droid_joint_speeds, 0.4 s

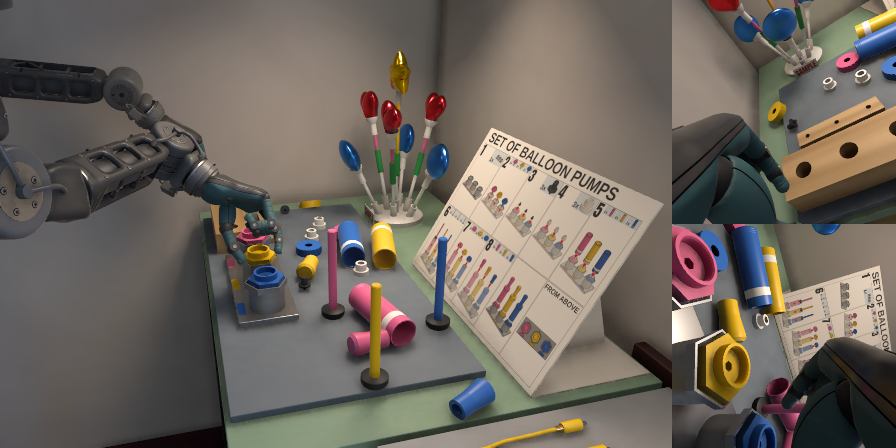R joints 5 5 -60 89 -47 -85 40, 393 -34 873, 15 -59 -79, 98 19 4, 31, tips 15 15 124, 15 78 125, 6 44 74, -10 40 66. L joints -44 19 10 125 10 -46 19, 297 355 892, 0 -1 -100, -98 -18 0, 18, tips 15 -24 124, 15 -70 126, 7 -44 74, -10 -40 66. Torso joints 531. Base. Camera 282 -913 1285, 25 89 -38, 96 -27 -1

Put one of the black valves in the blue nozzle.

[0.07, 0.18, 0.36, 0.14, 0.90, 0.75, -0.11, 0.82, 0.000, 0.010, 0.000, 0.000, -0.016, 0.000, 0.000, 0.000, 0.000, 0.000, 0.000, 0.000, 0.00, 0.00, 0.00, 0.00, 0.00, 0.00, 0.00, 0.82, 0.000, 0.000, 0.000, 0.000, 0.000, 0.000, 0.000, 0.000, 0.000, 0.000, 0.000, 0.000, 0.000, 0.000, 0.000, 0.000]
